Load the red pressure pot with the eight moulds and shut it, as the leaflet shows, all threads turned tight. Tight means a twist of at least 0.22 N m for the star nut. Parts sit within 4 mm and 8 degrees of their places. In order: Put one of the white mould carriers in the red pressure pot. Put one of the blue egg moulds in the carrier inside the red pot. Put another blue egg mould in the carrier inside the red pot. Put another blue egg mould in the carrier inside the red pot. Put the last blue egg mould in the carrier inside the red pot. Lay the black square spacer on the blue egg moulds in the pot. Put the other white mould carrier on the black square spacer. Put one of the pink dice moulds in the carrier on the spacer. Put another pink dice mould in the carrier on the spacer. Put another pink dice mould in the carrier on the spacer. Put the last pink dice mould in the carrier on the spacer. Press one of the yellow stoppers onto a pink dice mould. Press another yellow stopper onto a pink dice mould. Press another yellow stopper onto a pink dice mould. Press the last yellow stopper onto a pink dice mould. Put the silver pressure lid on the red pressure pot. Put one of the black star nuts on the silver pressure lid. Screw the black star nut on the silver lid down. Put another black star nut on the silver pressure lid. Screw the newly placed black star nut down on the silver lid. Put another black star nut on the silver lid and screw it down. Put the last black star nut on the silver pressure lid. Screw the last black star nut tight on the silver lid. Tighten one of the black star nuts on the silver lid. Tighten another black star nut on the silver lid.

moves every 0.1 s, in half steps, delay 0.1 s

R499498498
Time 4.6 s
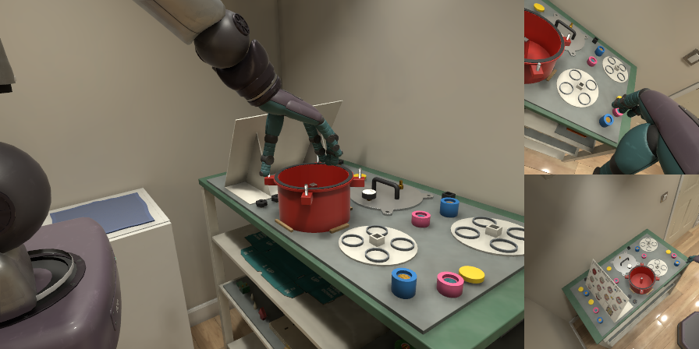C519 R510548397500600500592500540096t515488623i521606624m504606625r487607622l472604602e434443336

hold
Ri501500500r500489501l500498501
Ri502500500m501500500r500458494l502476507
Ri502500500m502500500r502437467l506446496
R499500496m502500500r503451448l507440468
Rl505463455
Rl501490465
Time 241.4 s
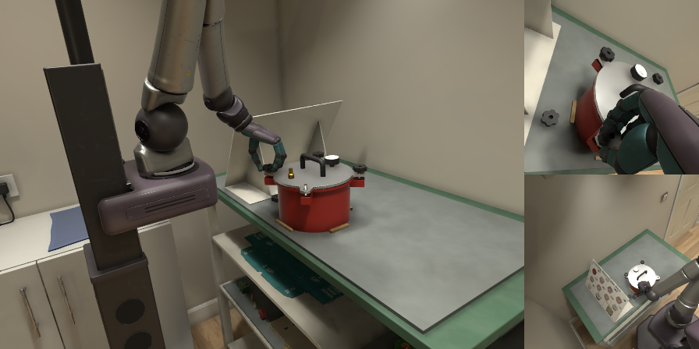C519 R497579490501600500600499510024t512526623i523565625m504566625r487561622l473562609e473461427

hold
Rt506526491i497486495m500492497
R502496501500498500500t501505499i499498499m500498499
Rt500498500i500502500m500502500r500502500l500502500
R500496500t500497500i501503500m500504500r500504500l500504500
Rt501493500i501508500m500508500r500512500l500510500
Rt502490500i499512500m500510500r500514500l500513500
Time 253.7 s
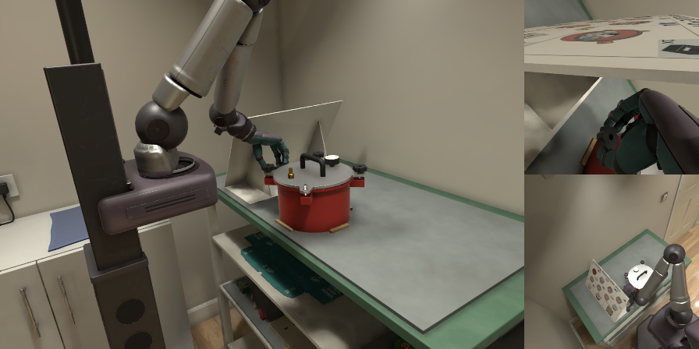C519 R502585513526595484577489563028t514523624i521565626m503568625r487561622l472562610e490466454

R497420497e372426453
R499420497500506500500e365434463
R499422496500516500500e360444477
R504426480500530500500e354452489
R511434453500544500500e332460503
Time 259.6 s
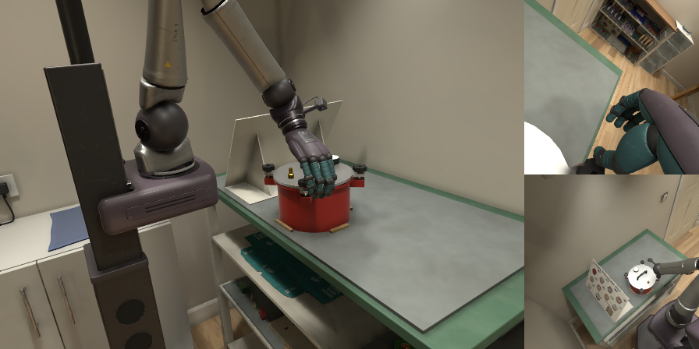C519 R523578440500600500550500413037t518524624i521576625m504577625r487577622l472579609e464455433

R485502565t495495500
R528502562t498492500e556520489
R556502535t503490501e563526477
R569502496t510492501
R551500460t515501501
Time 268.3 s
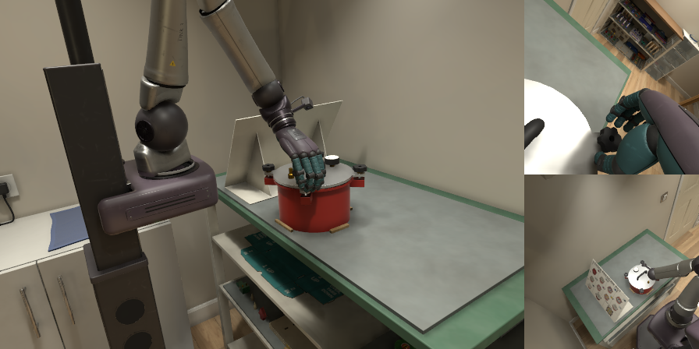C519 R520578452500600500553500415045t515517624i521576625m504577625r487577622l472579609e466455438

R521500488
R536500493
R549500478t500503500
R549500460
R523500438500500500500t500505500e493500477
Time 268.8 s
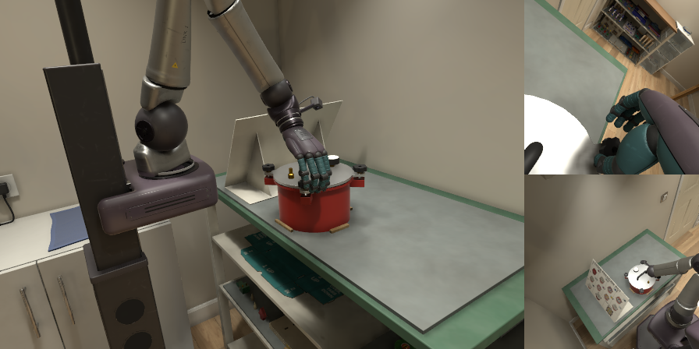C519 R524579450500600500550500413048t514514624i521576625m504577625r487577622l472579609e469457437

R489500431t500506500
R451500452t498506500
R430500483t496504500
R438500528
R461502559t495495500
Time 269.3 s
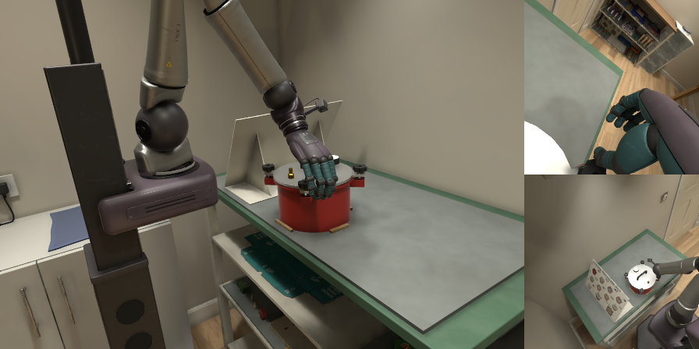C519 R523578440500600500550500413037t518524624i521576625m504577625r487577622l472579609e464455435

R505502567t497492500
R544502557t502489501
R567500533t508490501
R568500512t513497501
R530500510t512504501
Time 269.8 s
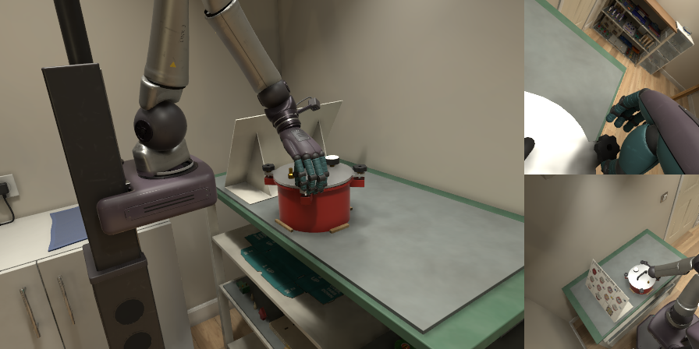C519 R523579450500600500550500414051t506511624i521576625m504577625r487577622l472579609e469456436

R487500519t507505500
R454498518t501504500
R442498508500494500500t498503500
R456498498500464500500
R476498496500428500500t498501500e419474509
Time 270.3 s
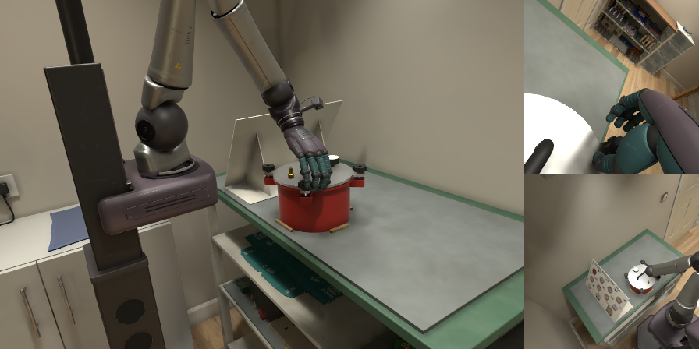C519 R523579452500600500551500414045t517517624i521576625m504577625r487577622l472579609e469456437

R491498497500400500500t499500500
R494500498500388500500
R494500500500394500500
R494500500500406500500
R494500500499418502500
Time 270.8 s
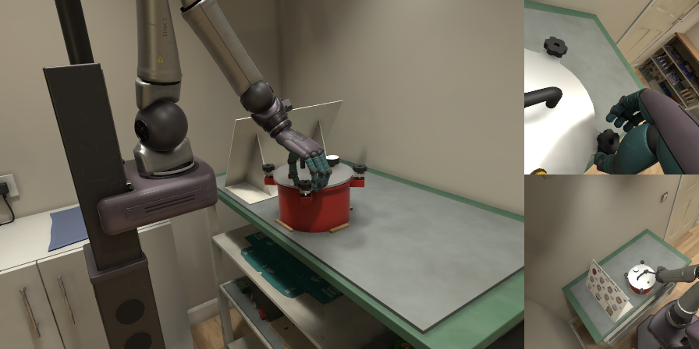C519 R521578452501600500591499457045t515517624i521576625m504577625r487577622l472579609e453452440

R494502498499422502500
R494502498499424502500
R495502496499426502500
R499498497500440500500
R501498496501462498500
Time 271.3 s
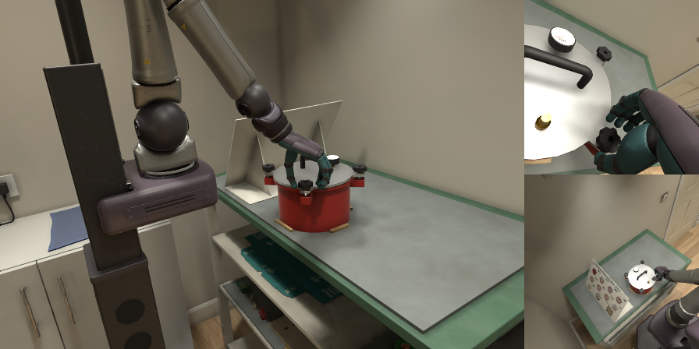C519 R520579452499600500599501511045t515517624i521576625m504577625r487577622l472579609e448452432

R501498498
hold
hold
hold
R497500501500520500500t500505500i500495500m500495500r500495500l500494500
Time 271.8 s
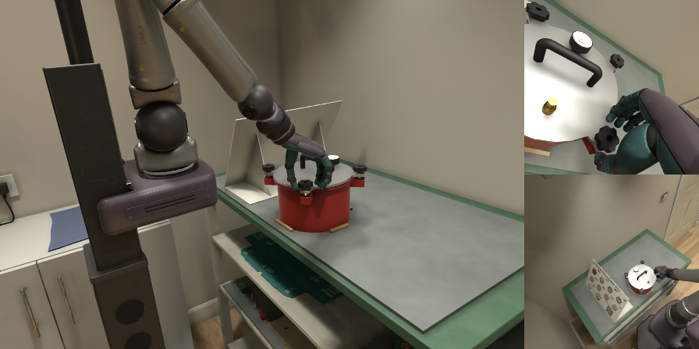C519 R520579452500600500596500528045t515517624i521576625m504577625r487577622l472579609e447455423

R497500501500538500500
R497500503500538500500t500505500i500495500m500495500r500495500l500494500
R499498502500528500500t500499500i500495500m500495500r500495500l500494500
R500498500500518500500i500495500m500495500r500495500l500495500
R501498498500516500500i500495500m500495500r500495500l500495500
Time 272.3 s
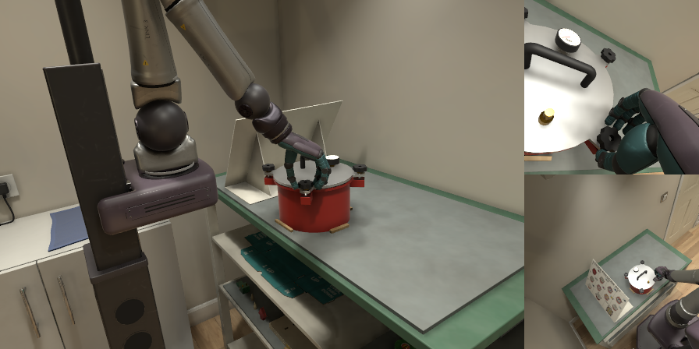C519 R519579452500600500599500511035t515520625i521570625m504570625r487570622l472571609e448452432

R501500498500524500500i500495500m500495500r500495500l500495500
R500500500500536500500i500495500m500495500r500495500l500495500
R502498501500550500500i500497500m500495500r500495500l501495500
R501498498498558499500t501510499i499496499m500498499r500495500
R499498497498566499500t502528493i499488496m500494497
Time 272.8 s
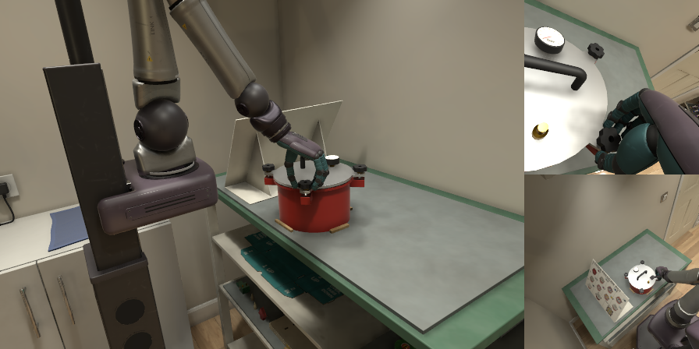C519 R520579452500600501600500491030t515518625i521563626m504564626r487562622l472563609e449451441

R499500496500574500500t504541485i499480492m500490495l500499500e530504504
R498500493500582500500t502532488i499483493m500491496
R500500494499586502500t502534487i498483493m501489495
R497500495499588502500t503537484i498482492m501487494
R497500495499588502500t503539482i499480491
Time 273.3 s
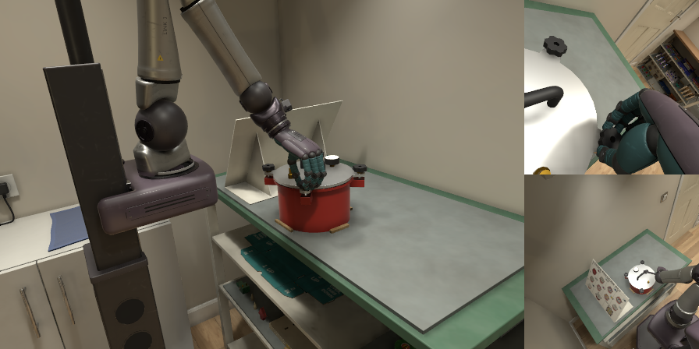C519 R520579452501600500583499444020t516526624i521560625m503563625r487559622l473561609e455452444

R497500495500588500500t504543480i499476490m502482493r500498500l500498500
R497498495500588500500i497476490m502481493r500495500l500495500
R497500497502586501500t503542480
R495500496501586503500e566526490
R495500496502586501500
